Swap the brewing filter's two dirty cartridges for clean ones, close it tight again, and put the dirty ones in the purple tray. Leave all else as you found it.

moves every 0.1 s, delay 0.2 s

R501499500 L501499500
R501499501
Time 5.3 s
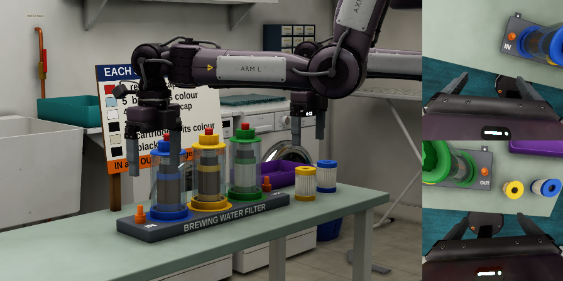C509 R562567649500600500561500579110e646519613 L473568565500600500561500579110e557516531

R500499504502499501500
R498497511505498503500
R496494518507497504500
R494492525510496505500
R491489530512494507500
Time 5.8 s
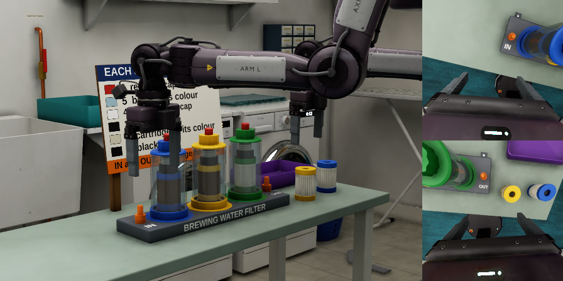C509 R561566653496600507559497581110e647519616 L473568565500600500561500579110e557516531

R488485534514492508500
R486480536516491509500
R485476535516489511500e512493532
R484473533516486511500
R484471529516484511500e514487536
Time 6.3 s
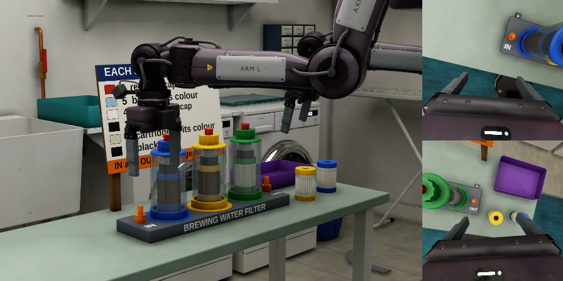C509 R553557672478592531547482586110e653516630 L473568565500600500561500579110e557516531

R484470523515482511500e515483538
R487470516512480509500e516479539
R491472510510479507500e516475538
R497476503508477505500e517471537
R505481497505477502500e518468536
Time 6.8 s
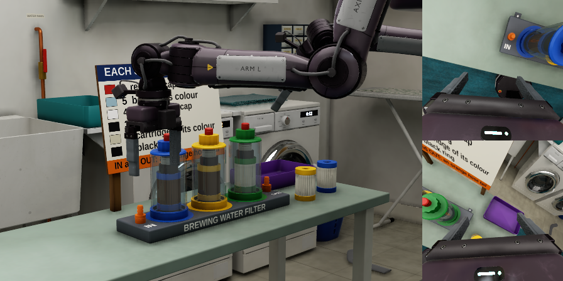C509 R545541683449576540520465592110e662506651 L473567565500600500561500579110e557515531

R514487493502478498500e517465533
R523492491500479495500e517462530
R532496491498480491500e517460527
R542499492497483488500e516459522
R550499496496487485500e516458518
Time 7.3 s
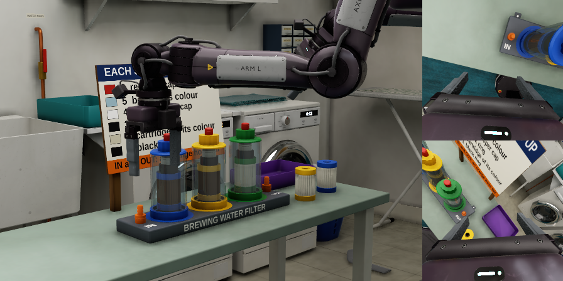C509 R555535680441578519479462590110e673485669 L473567565500600500561500579110e557516531

R555498500495490483500e514458515
R558496504495493482500e512460511
R559493507496496482500e511462507
R557490508497499483500
R554488509498501484500
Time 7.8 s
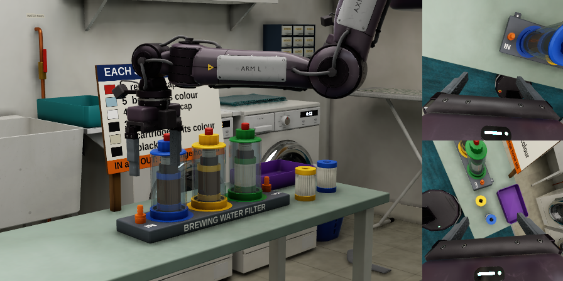C509 R585533681466594503454480587110e682460676 L473567566500600500561500579110e557516531

R550486508498502486500
R545485508499503487500
R539486506499503489500
R532487504499503491500
R525489502499503493500
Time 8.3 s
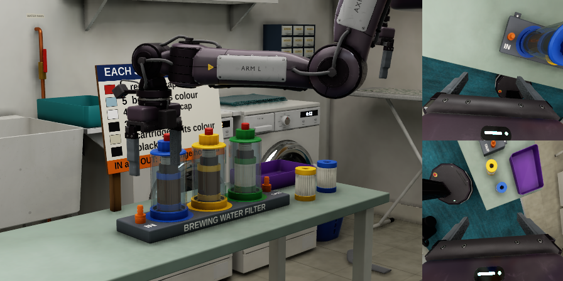C509 R611526686491600501455495589110e688443674 L473567566500600500561500579110e557516531

R518491501500502495500
R511494500500501497500
R505497498
hold
hold
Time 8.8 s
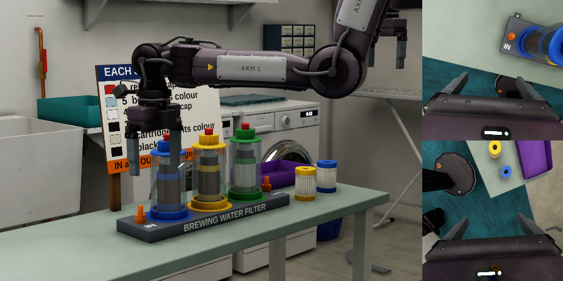C509 R619522687500600500458500591110e689437673 L473567566500600500561500579110e557516531

R501500499
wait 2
L499498501500501501500
L496495506500504503500
L492491513501508506500
L489488519501511508500
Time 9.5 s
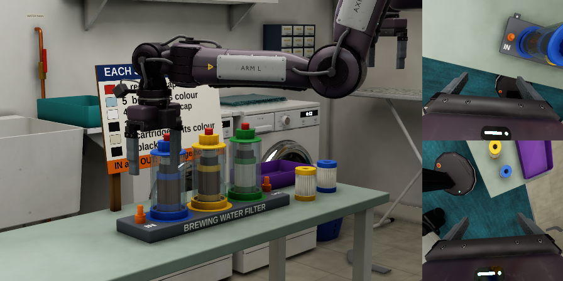C509 R619523687500600500458500591110e689437673 L472566567498600500563501578110e557516531

L487484526501514510500
L487480533501517512500
L488476541501521514500
L491473548501524515500
L497471553502527516500e484494500
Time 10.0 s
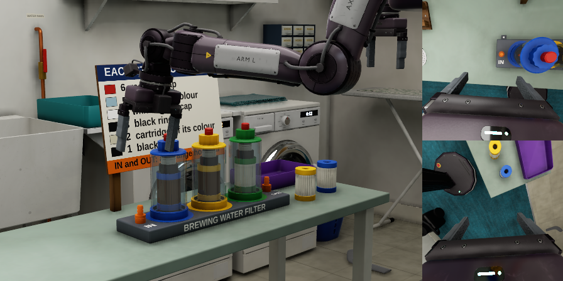C509 R619523687500600500458500591110e689437673 L465557584478597505582516555110e552514531

L504470559502530517500e483493499
L514472562502533516500e483492500
L526475564502536515500e483492501
R501499498 L539480562501539514500e483491500
L552487557500541513500e482491500
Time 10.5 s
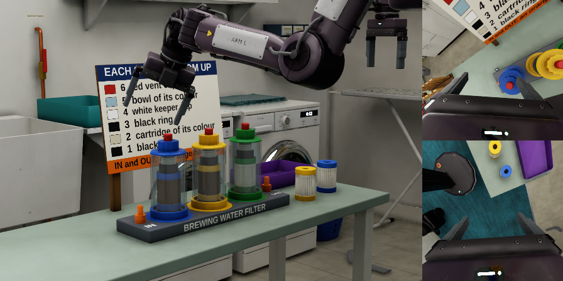C509 R619523687500600500458500591110e690437673 L470542618458587527590542503110e544510531

L563494549499542511500e481489499
L571500538497543509500e480487500
L575503526496542507500e478485502
L573504515496539504500e476482504
L566501506496535503500e473477506
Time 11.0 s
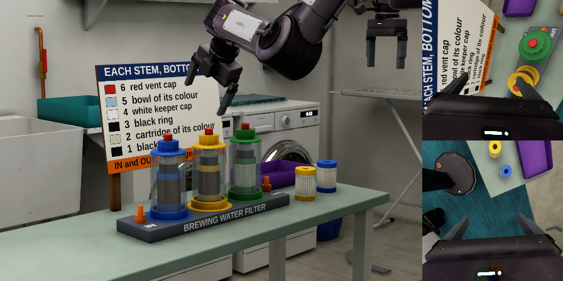C509 R620523687500600500458500591110e690437673 L505539643474581552555557439110e533504530

L554496498496530502500e470470507
L541492492495525501500e469465509
L529489487495519501500e470462509
L519489483494514500500e472460508
L511491478492510500500e476460506
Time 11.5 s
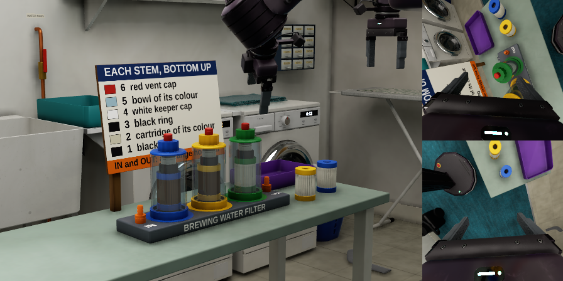C509 R619523687500600500458500591110e689437673 L532538642498586552513552415110e517488533

L505494473491507500500e480460504
L500497468490505500500e482461500
L496499465489503500500e485462500
L492499463488501500500e489464500
L490498462488500501500e491466497
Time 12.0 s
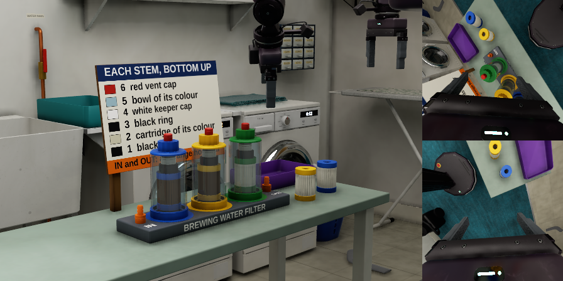C509 R619523687500600500458500591110e690437673 L535536627504593536501536407110e506466533

L489498462488498501500e493468497
L487498463488497500500e495472496
L488497465489496500500e497475497
L488497467490495501500e498478497
L489496470491496501500e499480496
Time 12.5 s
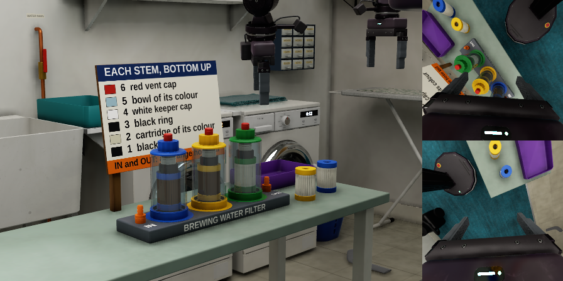C509 R619523687500600500458500591110e690437673 L528535607502599514505514401110e502449530

Re499510502 L492496475493496500500e500483495
L493496479495496500500e501488497
L495497483495497500500e499491498
L497497488497498500500e501493501
L498499493498499501500
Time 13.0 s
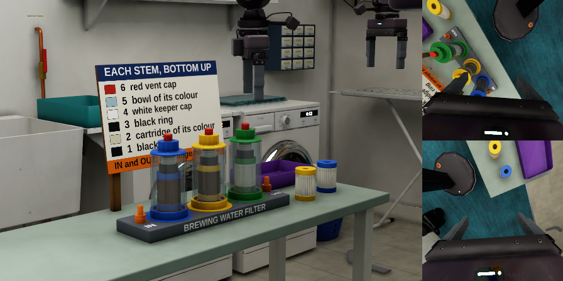C509 R620523687500600500458500591110e690438673 L523533595501600502513501401110e502441527

hold
L500499499500500500500
hold
hold
hold
hold
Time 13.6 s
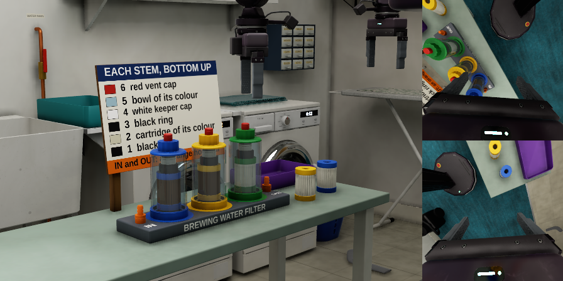C509 R619523687500600500458500591110e690438673 L523533593500600500514500401110e502440527

L501499497
hold
hold
L500499498
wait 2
R501501498 L500502498
R501508498e497514502 L500509498e500509501
R501516498e497522502 L500517498e500517501
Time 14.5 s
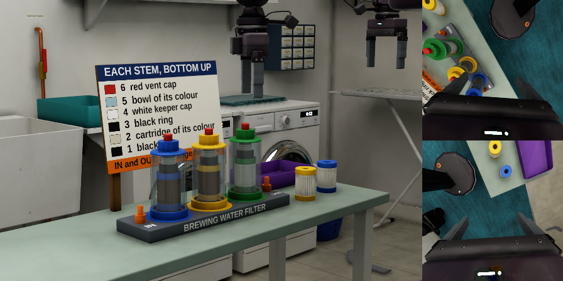C509 R619523687500600500458500591110e690438673 L523532593500600500514500401110e502440526

R500521499e497524503 L500522499e501520502
R500519499e497520502 L500519499e501517502
R500515499e498519502 L501516498e500516501
R501512498e498518501 L501513498e500515501
R501510498e498517501 L501511498e500513501
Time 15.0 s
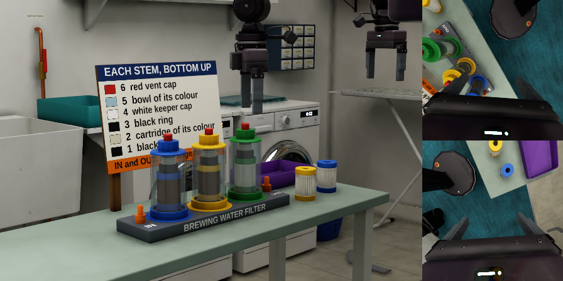C509 R619533687500600500458500591110e690448673 L523542593500600500514500401110e502450527

R501506498e498515501 Le501509500
Re498510501
hold
L500500499
hold
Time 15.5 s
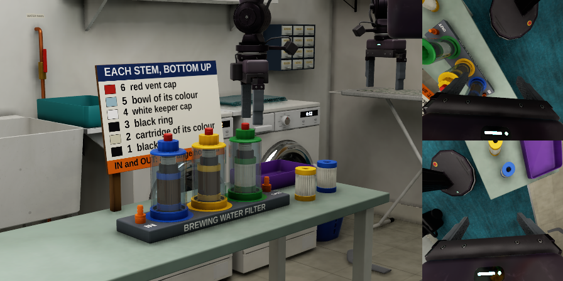C509 R619536687500600500458500591110e690452673 L523546593500600500514500401110e502453526

hold
B504505497
B512514492
B521524487
B529532483
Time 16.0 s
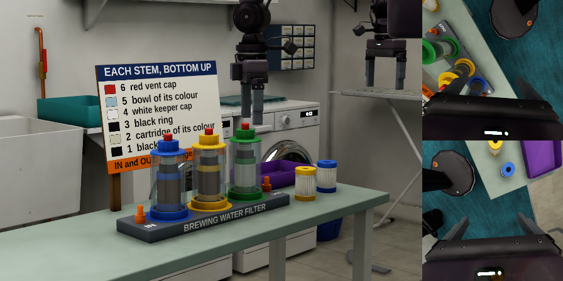C509 R619536687499600500458500591110e688452672 L522546593500600500513500401110e498454527

B535539479
B539543476
B540545474
B540544474
B537541476
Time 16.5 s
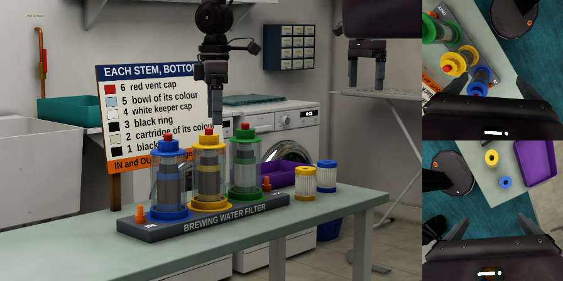C509 R601536682500600500465500594110e668453662 L497547596500600500506500400110e468454533

B532536480
B525529484
B517520489
R504500499500501500500 B508510495
hold
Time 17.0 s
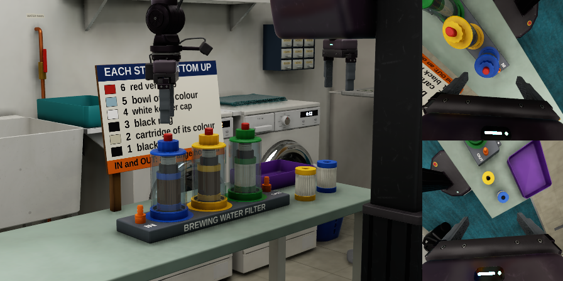C509 R584536679500600500473500596110e652451653 L474547602500600500498500400110e442453540

hold
hold
hold
R497499499
hold
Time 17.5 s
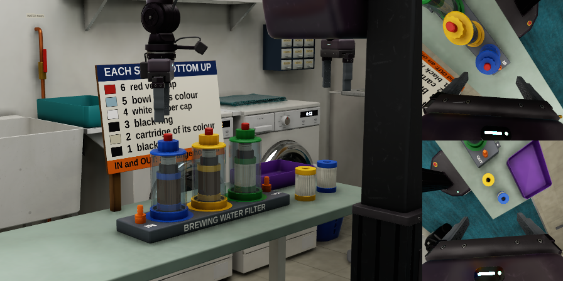C509 R586536679500600500474500597110e651452654 L475546602500600500497500400110e442453540

hold
hold
hold
L502499499500501500460
L504500502500508500500e502491508
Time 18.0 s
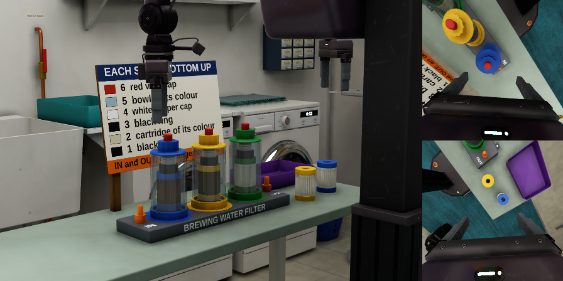C509 R584536679500600500474500597110e651452653 L473546602500600500497500400110e442454540

L506501506500516500500e504487514
L511501510500519500500e506492519
L516501513500519500500
L521501516500519500500
L524502520501519500500
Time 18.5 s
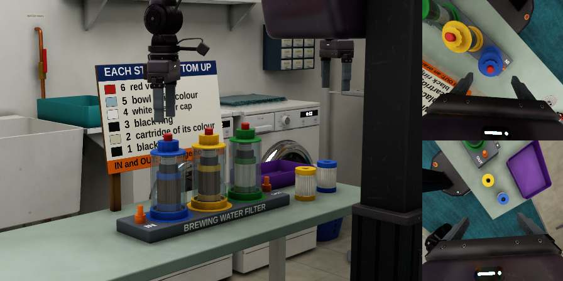C509 R584536679500600500474500597110e651453653 L477547606500600499474499403073e444450548

L525503522501519500500
L525502522500519500500
L525502521500519500500
L523502519500519500500
L520501516500519500500
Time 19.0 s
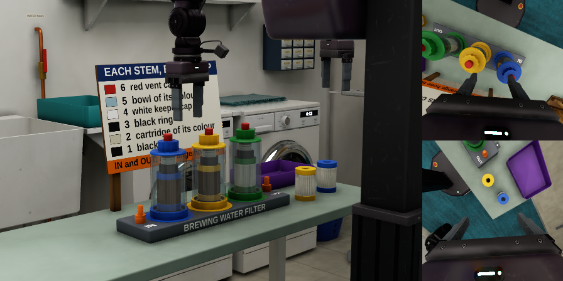C509 R584536679500600500474500597110e651453653 L491548618500600499441499420070e452450565

L516500513501519499500e513496517
L511500509501519499500e510494512
L507500505501517500500
L504500502500510500500
L501499500500503500500
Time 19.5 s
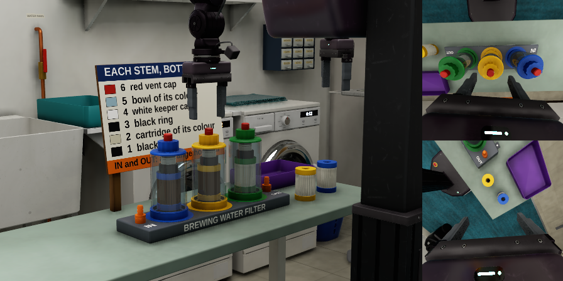C509 R584536679500600500474500597110e651452654 L500549626500600500416500446070e459449573

hold
hold
L499506498500508500500
L499512498500517500500
L500518498500519500500
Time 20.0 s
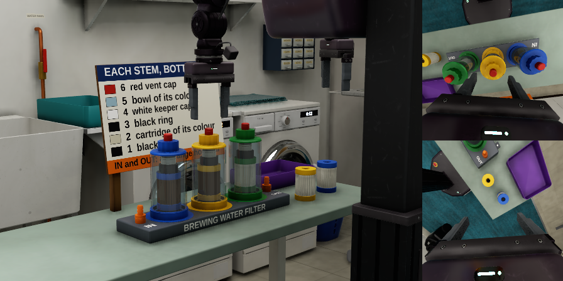C509 R584536679500600500474500597110e651452654 L500550627500600500410500456070e459449574

L500522499501519500500
L500521499501519500500
L500517498500519500500
R500499498 L500512498500519500500
L500508498500518500500
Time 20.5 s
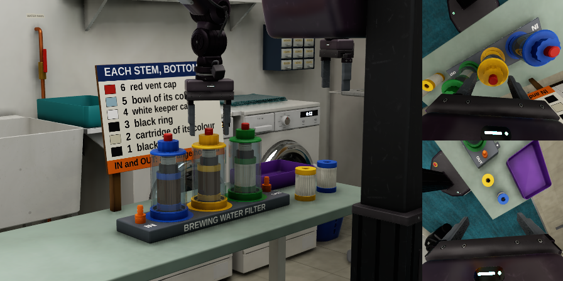C509 R584536679500600500474500597110e651452654 L500561627500600500400500491070e462452577

L500504498500511500500
L500501499
hold
hold
L500499498501499500460
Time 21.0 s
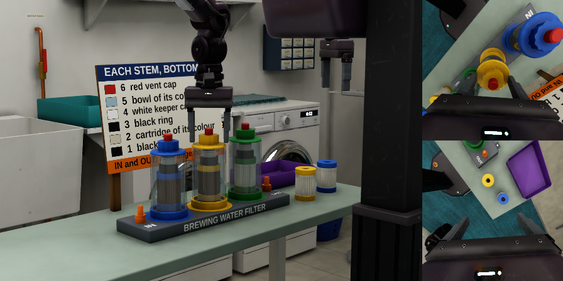C509 R584536679500600500474500597110e651452654 L500563627500600499400500509070e463452578

L500499498501500500460
L500499498500500500460
hold
hold
L500500499500500500460
L501499499500500500460
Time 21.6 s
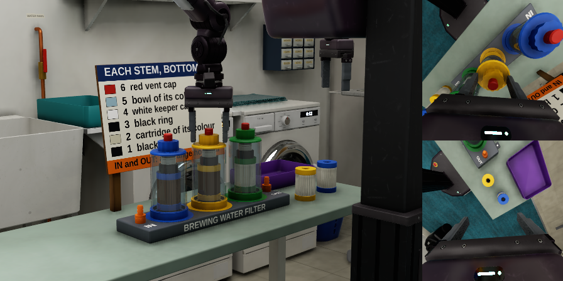C509 R584536679500600500474500597110e651452654 L500563627500600500400500508050e462452578

L501499499500500500490
L501499499500497500490
L501499499500479500490
L501499499500459500500e495511497
L501499499501450500500
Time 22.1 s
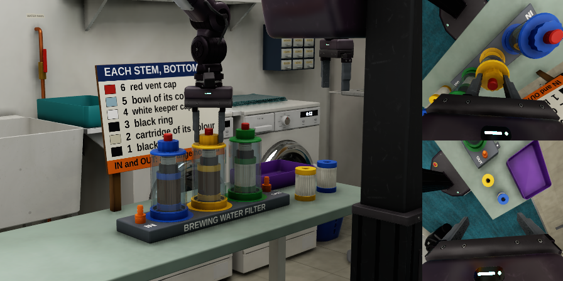C509 R584536679500600500474500597110e651452654 L500563627500600500400500503046e462454578

L501499499501448500500
L500499499501448500500
L500499499500450500500
L500499499500450500500e499513498
L500499499500450500500
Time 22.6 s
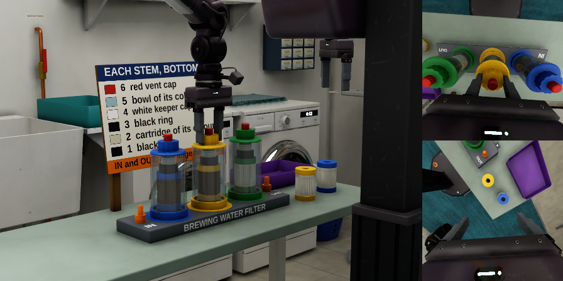C509 R584536679500600500474500597110e651452654 L500563627500600499439500421046e459462574

L500499499500450500500
L500499498500449500500e500510498
L500499498500449500500e501500501
L500499498500450500500
L500499498500450500500e501501501
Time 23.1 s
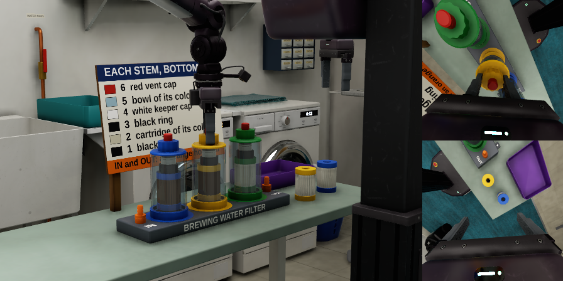C509 R584536679500600500474500597110e651452654 L500563627500600500530500405046e458467573

L500499498500450500500
L501499498500450500500e502498503
L501499498500450500500
L501499498500450500500e502498503
L501499498500449500500e502498503
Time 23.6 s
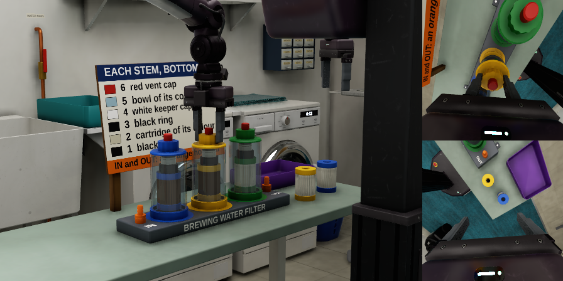C509 R584536679500600500474500597110e651452654 L500563627500600500595500470046e458468572

L501499498500449500500
L501499498500453500500
L501499498500472500500
L501499498500491500500
hold
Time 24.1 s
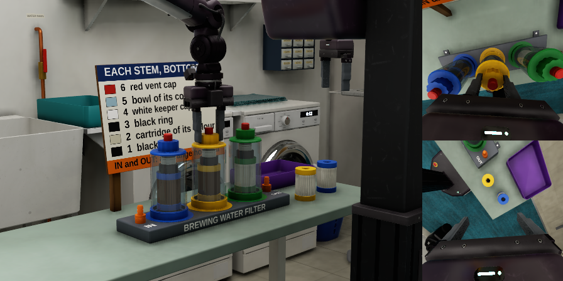C509 R584536679500600500474500597110e651452653 L500563627500600500583500556046e458471571

L501499498500500500500
L501499498500500500520
hold
hold
hold
hold
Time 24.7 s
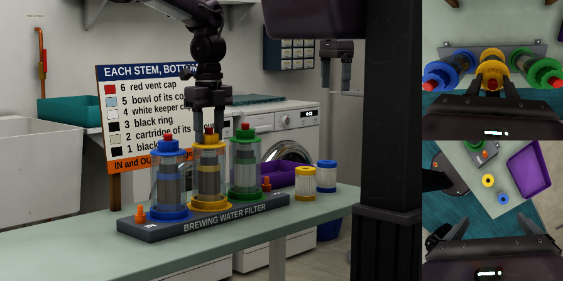C509 R584536679500600500474500597110e651452653 L500563627500600500581500559053e458471571

hold
L499500499500504500500
L499500499500522500500
L500499499500542500500e501487504
L500499498500551500500
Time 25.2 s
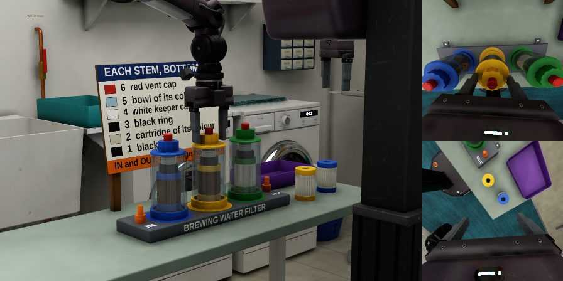C509 R584536679500600500474500597110e651453654 L500563627500600500585500553066e458470572

L500499498500552500500
L501499498500552500500e504484507
L500499498500551500500
L500499499500551500500
L500499499501552500500
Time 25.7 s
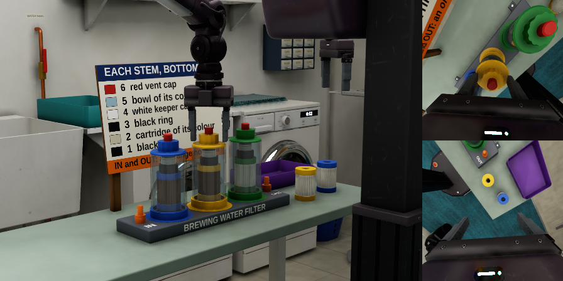C509 R584536679500600500474500597110e651452654 L500563627500600500592500461066e459461574

L500500498501552500500e505483506
L499500498500552500500
L500499498500552500500
L500499499500552500500
L500499499500552500500e510483508
